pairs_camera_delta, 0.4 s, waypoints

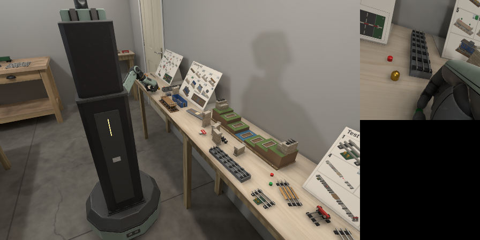R -247 -257 1830, 0 71 70, 100 -4 4, 1, tips 22 40 129, 25 66 131, 8 53 81, -13 49 73. Base. Camera 692, -1 -87 -50

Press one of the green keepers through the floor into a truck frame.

position x=+14 y=-35 z=-47 grip=-1 thumb thumb_x=+0 thumb_y=+3 thumb_z=-1 index index_x=+0 index_y=-4 index_z=-2 middle middle_x=+0 middle_y=+0 middle_z=+0 ring ring_x=+0 ring_y=+0 ring_z=+0 | base forward=+0 left=+0 turn_left=+0.0
